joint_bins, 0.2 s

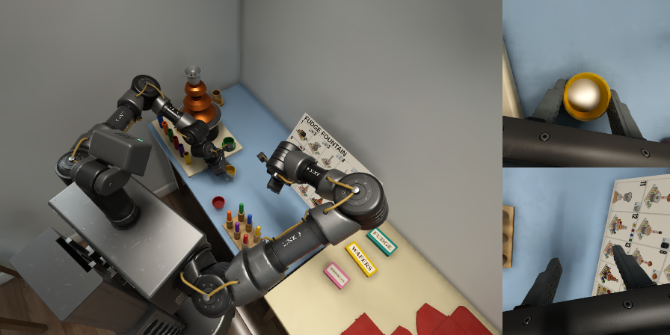R joints 123 28 -119 125 -57 -3 87, 505 -168 972, 33 13 -94, 93 11 34, 68. L joints 88 26 -117 111 -38 -28 -61, 520 86 772, 35 -35 -87, -71 -71 0, 52. Torso joints 667. Base. Camera -6 -375 1867, 46 30 -83, 60 -80 4

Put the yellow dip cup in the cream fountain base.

128 128 128 128 128 128 128 157 135 130 130 134 122 130 134 108 128 128 128 128
